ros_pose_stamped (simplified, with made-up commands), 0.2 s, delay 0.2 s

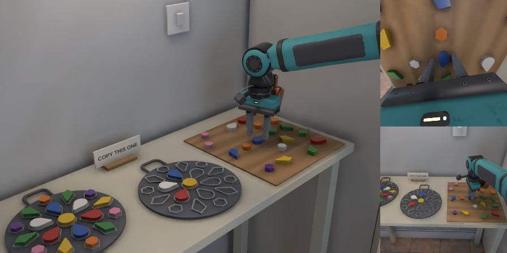R 678 143 37, 0 -1 -100, 97 23 0, 40. Camera -45 1062 597, 67 -61 -42, -68 -74 -2
pose: {position: {x: 0.6775, y: 0.1432, z: 0.0373}, orientation: {x: 0.621, y: 0.784, z: -0.003, w: 0.002}}
gripper: {position: 0.0403}

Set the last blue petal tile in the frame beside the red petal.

pose: {position: {x: 0.6777, y: 0.1434, z: 0.0255}, orientation: {x: 0.621, y: 0.784, z: -0.002, w: 0.002}}
